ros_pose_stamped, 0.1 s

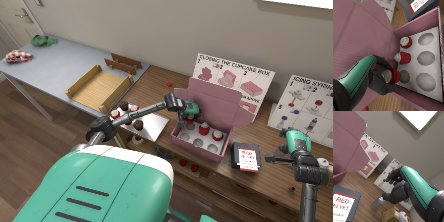R 531 -355 240, 43 7 -90, 89 14 44, 34, tips 15 23 125, 21 71 125, 4 71 125, -12 72 122, -28 74 110. L 565 51 116, 17 15 -97, -65 76 0, 49, tips 15 -15 124, 24 -78 125, 6 -80 125, -10 -42 59, -22 -41 53. Base. Camera 32 -150 913, 51 33 -79, 47 -88 -7
right_pose: {position: {x: 0.5307, y: -0.3553, z: 0.2399}, orientation: {x: 0.633, y: 0.741, z: 0.171, w: 0.144}}
right_gripper: {position: 0.0336}
right_thumb: {thumb_x: 0.0150, thumb_y: 0.0226, thumb_z: 0.1245}
right_index: {index_x: 0.0210, index_y: 0.0711, index_z: 0.1253}
right_middle: {middle_x: 0.0041, middle_y: 0.0712, middle_z: 0.1253}
right_ring: {ring_x: -0.0124, ring_y: 0.0718, ring_z: 0.1217}
right_little: {little_x: -0.0275, little_y: 0.0741, little_z: 0.1095}
left_pose: {position: {x: 0.5651, y: 0.0506, z: 0.1160}, orientation: {x: -0.346, y: 0.931, z: 0.043, w: 0.109}}
left_gripper: {position: 0.0490}
left_thumb: {thumb_x: 0.0147, thumb_y: -0.0153, thumb_z: 0.1240}
left_index: {index_x: 0.0236, index_y: -0.0785, index_z: 0.1252}
left_middle: {middle_x: 0.0059, middle_y: -0.0800, middle_z: 0.1252}
left_ring: {ring_x: -0.0097, ring_y: -0.0416, ring_z: 0.0590}
left_little: {little_x: -0.0216, little_y: -0.0411, little_z: 0.0533}
base: {forward: 0.0000, left: 0.0000, turn_left: 0.000}

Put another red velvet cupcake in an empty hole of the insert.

right_pose: {position: {x: 0.5307, y: -0.3555, z: 0.2397}, orientation: {x: 0.633, y: 0.741, z: 0.171, w: 0.144}}
right_gripper: {position: 0.0338}
right_thumb: {thumb_x: 0.0151, thumb_y: 0.0223, thumb_z: 0.1246}
right_index: {index_x: 0.0210, index_y: 0.0712, index_z: 0.1253}
right_middle: {middle_x: 0.0041, middle_y: 0.0711, middle_z: 0.1253}
right_ring: {ring_x: -0.0125, ring_y: 0.0717, ring_z: 0.1217}
right_little: {little_x: -0.0275, little_y: 0.0739, little_z: 0.1095}
left_pose: {position: {x: 0.5655, y: 0.0484, z: 0.0862}, orientation: {x: -0.346, y: 0.931, z: 0.042, w: 0.109}}
left_gripper: {position: 0.0340}
left_thumb: {thumb_x: 0.0148, thumb_y: -0.0205, thumb_z: 0.1234}
left_index: {index_x: 0.0230, index_y: -0.0759, index_z: 0.1246}
left_middle: {middle_x: 0.0059, middle_y: -0.0767, middle_z: 0.1247}
left_ring: {ring_x: -0.0098, ring_y: -0.0413, ring_z: 0.0592}
left_little: {little_x: -0.0214, little_y: -0.0412, little_z: 0.0532}
